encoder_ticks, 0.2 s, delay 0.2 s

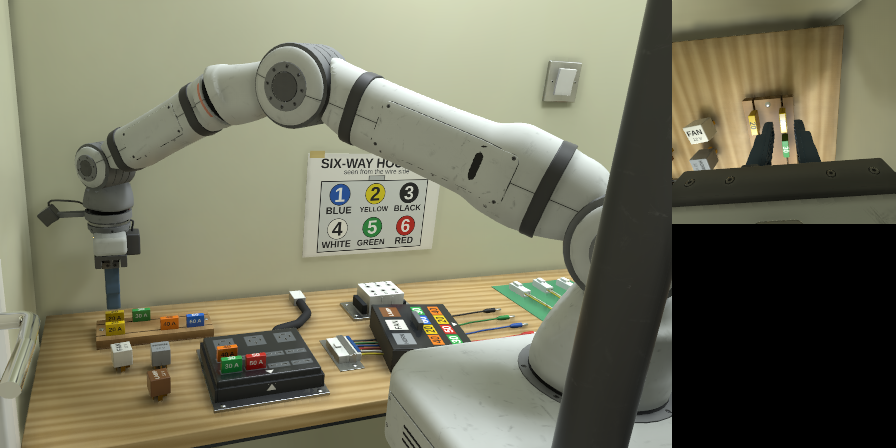R joints -43 67 52 0 61 -47, 585 497 63, 0 -1 -100, 100 0 0, 24. Torso joints 548. Base. Camera -356 488 488, 89 -36 -30, -35 -93 7
1554,2815,2642,2046,2739,1516,24,548,0,0,2048

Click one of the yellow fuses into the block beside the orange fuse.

1554,2822,2643,2046,2731,1516,24,548,0,0,2048
